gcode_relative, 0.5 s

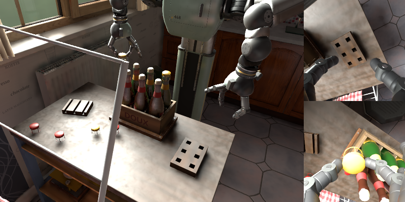R 423 -195 288, -2 2 -100, -59 80 3, 32, tips 0 -26 145, 23 78 145, 0 23 146, -23 80 144. L 537 335 253, -6 -9 -99, 55 83 -11, 51, tips 0 35 145, 23 -101 131, 0 -33 147, -23 -103 129. Base. Camera 1216 378 702, -73 -37 -57, -48 87 5

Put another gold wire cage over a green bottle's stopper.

T1 G91 G1 X6.4 Y74.7 Z26.3 A-0.3 B0.2 C8.2 S17.1
T1 M100 (ring) 0.0 -1.4 0.6
T2 G91 G1 X0.1 Y0.7 Z-0.3 A0.0 B0.0 C0.0 S51.2
